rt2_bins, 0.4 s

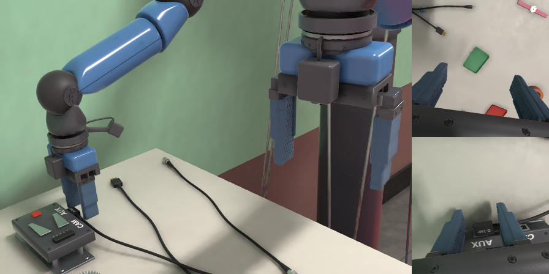R 527 -277 41, -2 1 -100, 19 98 1, 48. L 593 231 290, 0 0 -100, 0 100 0, 94. Base. Camera 1040 418 530, -73 -56 -40, -59 81 -5

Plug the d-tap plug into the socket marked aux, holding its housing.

0 124 129 131 128 128 128 120 128 128 128 128 128 128 0 128 128 128
